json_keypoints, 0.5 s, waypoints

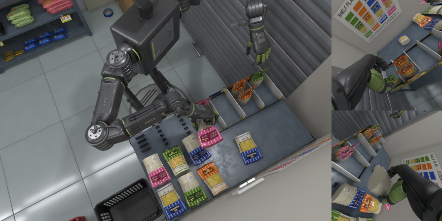R 459 -202 233, 38 -21 -90, 50 86 1, 62, tips 15 8 125, 24 86 125, 7 85 126, -10 40 65, -21 39 58. L 461 196 247, 0 0 -100, -88 48 0, 46, tips 14 -16 124, 21 -77 125, 4 -77 125, -13 -77 121, -27 -79 109. Base. Camera 551 -537 1170, -26 29 -92, 81 59 -4
{"right": {"points": [413.6, -176.3, 341.6, 438.4, -237.2, 233.2, 479.6, -166.2, 233.8], "thumb": [15.2, 8.4, 124.6], "index": [23.9, 85.9, 125.4], "middle": [6.5, 85.0, 125.6], "ring": [-9.7, 40.4, 64.5], "little": [-21.0, 39.1, 58.4]}, "left": {"points": [460.6, 195.9, 367.4, 431.8, 212.2, 247.5, 489.3, 180.7, 247.3], "thumb": [14.5, -16.3, 124.3], "index": [20.8, -76.8, 125.3], "middle": [3.9, -77.1, 125.2], "ring": [-12.7, -77.2, 121.4], "little": [-27.4, -79.3, 109.0]}, "base": [0.0, 0.0, 0.000]}

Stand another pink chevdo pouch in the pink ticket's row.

{"right": {"points": [415.9, -170.5, 341.6, 441.0, -231.0, 233.4, 481.2, -161.8, 233.6], "thumb": [14.6, 9.3, 124.6], "index": [23.8, 85.9, 125.4], "middle": [6.5, 84.0, 125.4], "ring": [-9.8, 40.4, 64.0], "little": [-21.5, 39.1, 57.6]}, "left": {"points": [463.0, 201.6, 365.3, 433.8, 217.5, 245.4, 491.6, 185.9, 245.2], "thumb": [14.5, -16.4, 124.3], "index": [20.9, -77.3, 125.3], "middle": [3.9, -77.1, 125.3], "ring": [-12.7, -77.4, 121.2], "little": [-27.3, -79.5, 108.9]}, "base": [-3.3, -5.3, -0.021]}
